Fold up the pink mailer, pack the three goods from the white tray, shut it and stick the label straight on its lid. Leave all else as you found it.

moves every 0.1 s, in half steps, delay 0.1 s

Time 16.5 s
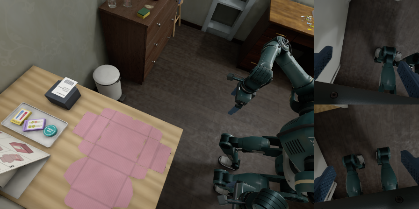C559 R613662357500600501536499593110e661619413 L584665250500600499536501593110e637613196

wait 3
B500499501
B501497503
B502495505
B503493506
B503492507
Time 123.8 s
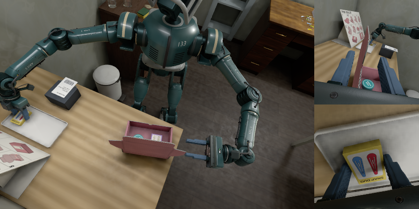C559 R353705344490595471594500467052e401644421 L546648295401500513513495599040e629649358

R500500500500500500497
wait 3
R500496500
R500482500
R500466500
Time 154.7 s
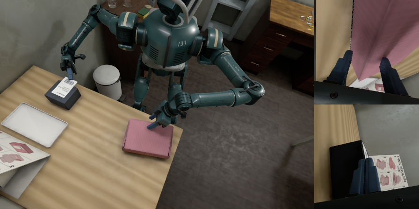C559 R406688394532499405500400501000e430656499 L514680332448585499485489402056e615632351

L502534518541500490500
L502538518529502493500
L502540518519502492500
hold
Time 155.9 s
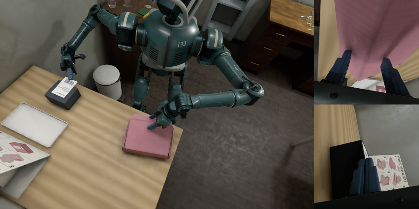C559 R406688394532500405500400501000e430656499 L514679331448585493484482403047e615631351

L501500490461500507495
L501504490457500504500
L497506492458500506495
L498504497473500503500
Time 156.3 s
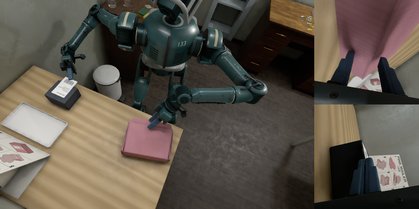C559 R406688394532499405500400501000e430656499 L514679329444576466486451414036e619630353

hold
hold
hold
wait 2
L501502497
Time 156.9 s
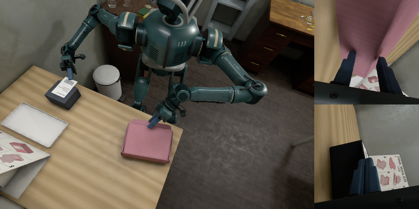C559 R406688394532499405500400501000e430656499 L514679329444574463486447416036e619630353

hold
hold
hold
L501500497515500497508e497488499
L501496497533498495519
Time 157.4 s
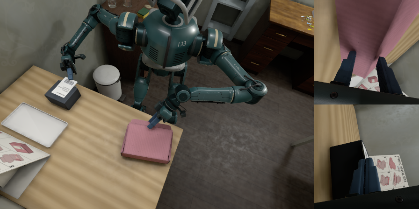C559 R406688394532499405500400501000e430656499 L514679329444576466486451414036e619630353

L498490494544498494500
L497488492549500494532
L496488491546500493500
L496488491544500494538
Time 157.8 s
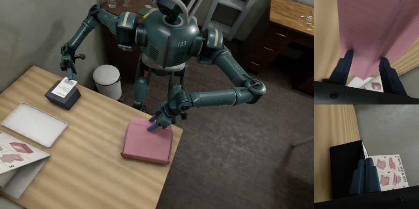C559 R406688394532500405500400501000e430656499 L514677327449586492485482403053e614629351

L496486491542500494500
L498484489537500494533
L497486488533500495500
L497490485529500497500
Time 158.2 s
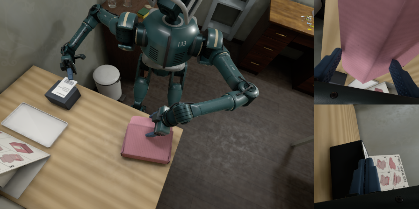C559 R406688394532500405500400501000e430656499 L513674325453586517485510402090e607630349

L498492489518500498500
hold
hold
L500500500500500500500
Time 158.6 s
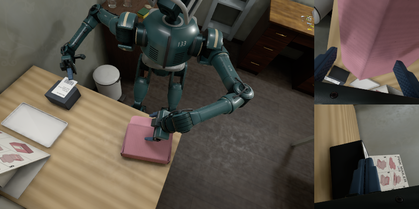C559 R406688394532500405500400501000e430656499 L513673324453585524485519403096e603631348

hold
hold
L502510503489500502500
L503518505481500503497
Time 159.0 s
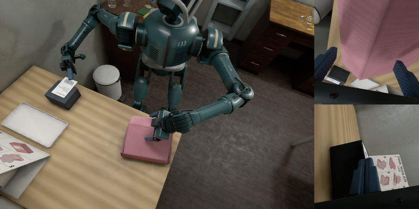C559 R406688394532499405500400501000e430656499 L513673324453585523484518403096e603631348

L501520502476500504500
L499514498478500503495
L499512496478500503500e515490504
L501512494479500502494
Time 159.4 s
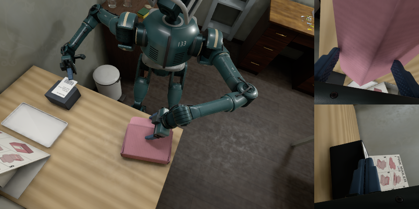C559 R406688394532499405500400501000e430656499 L513677324451587509484501401088e608631349

L501512494481500503500
L499510496482500502494
L500508493482500502500
L498506494485500503490
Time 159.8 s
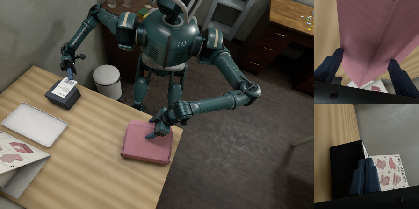C559 R406688394532499405500400501000e430656499 L513679323449586496484486402076e612630350

L500506493487500502490
L498506494487500502495
L498506494489500502500
L499504496491500501490
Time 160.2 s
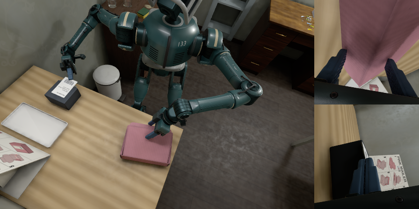C559 R406688394532499405500400501000e430656499 L513680322448584488485476404062e613630350

L500504493493500500495
L498504494493500500496
L499504496494500502500
L501504497496500501500
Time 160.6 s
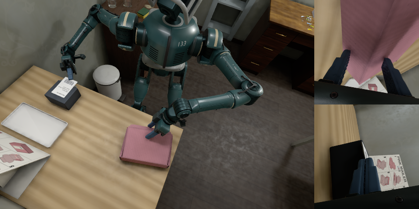C559 R406688394532499405500400501000e430656499 L513680321447583483485471405052e614630351

hold
hold
L499502498500500500495
hold
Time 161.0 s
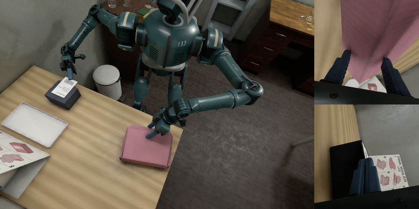C559 R406688394532499405500400501000e430656499 L513681320447583483485471406048e614630351

hold
hold
L499490496519500497510
L498480494542500494524
L497474488555500492500
